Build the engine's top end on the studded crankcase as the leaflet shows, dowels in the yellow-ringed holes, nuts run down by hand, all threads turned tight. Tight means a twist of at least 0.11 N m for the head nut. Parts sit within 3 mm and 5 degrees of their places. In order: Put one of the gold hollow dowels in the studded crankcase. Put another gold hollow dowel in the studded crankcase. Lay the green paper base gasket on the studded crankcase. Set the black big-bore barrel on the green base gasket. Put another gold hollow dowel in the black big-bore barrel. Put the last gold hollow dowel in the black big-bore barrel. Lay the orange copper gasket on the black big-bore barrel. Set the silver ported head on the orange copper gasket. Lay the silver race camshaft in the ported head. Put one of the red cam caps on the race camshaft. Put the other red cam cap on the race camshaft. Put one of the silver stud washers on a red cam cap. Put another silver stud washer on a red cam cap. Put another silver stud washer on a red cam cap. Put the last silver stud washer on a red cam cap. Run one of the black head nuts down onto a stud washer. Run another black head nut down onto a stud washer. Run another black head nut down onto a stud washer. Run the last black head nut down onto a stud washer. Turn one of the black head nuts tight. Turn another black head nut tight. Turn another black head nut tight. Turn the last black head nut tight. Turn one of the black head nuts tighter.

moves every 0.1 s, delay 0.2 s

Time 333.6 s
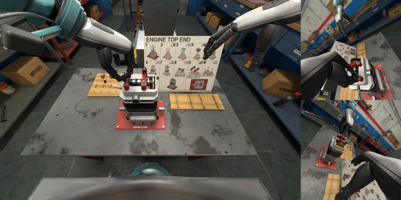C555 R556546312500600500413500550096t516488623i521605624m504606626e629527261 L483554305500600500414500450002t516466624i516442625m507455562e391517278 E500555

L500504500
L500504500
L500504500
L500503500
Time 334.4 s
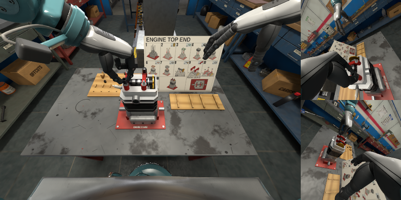C555 R556546312500600500413500550096t516488623i521605624m504606626e629527261 L483557305500600500413500451002t516466624i516442625m507455562e391518279 E500555

L501501500500549500500e520517522
L501501499500550500500
L501501499500546500500
L501501499499529500500e520504514
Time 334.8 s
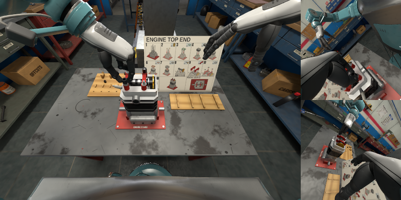C555 R556546312500600500413500550096t516488623i521605624m504606626e629527261 L483557305500600500402500522002t517466624i516442625m507455562e398528288 E500555

hold
hold
hold
Lt500493498i501507498
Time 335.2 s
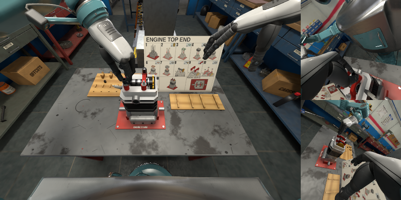C555 R556546312500600500413500550096t516488623i521605624m504606626e629527261 L483557305501600500416501554003t517466624i516442625m507455562e403529291 E500555

Lt500498499i500502499
L501501500500501500500t500501500i500499500
Lt500501500i500498500
Lt500501500i500498500
Lt500501500i500498500
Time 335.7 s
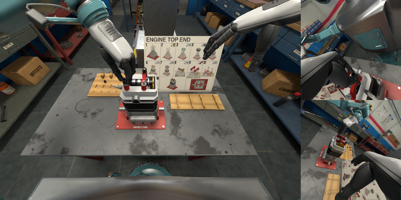C555 R556546312500600500413500550096t516488623i521605624m504606626e629527261 L483557305500600500416501555005t517468624i516442625m507455562e404529292 E500555

L500500501500498500500
L502499506500491500500
L503498512500485500500
L497499512501482500500i500499500m500500501
